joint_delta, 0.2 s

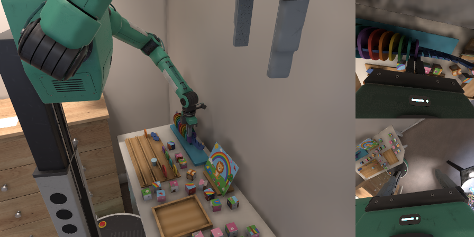R joints 141 -11 103 98 41 84 102, 419 -551 800, 0 0 -100, 0 -100 0, 110. L joints 47 46 -96 91 54 -56 72, 463 279 104, 0 0 -100, 25 -97 0, 5. Torso joints 920. Base. Camera 292 -847 889, 8 85 -52, 99 -11 -2

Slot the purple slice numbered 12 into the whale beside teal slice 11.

R500500500499500501501500 L499498500498500501500495 B500500500
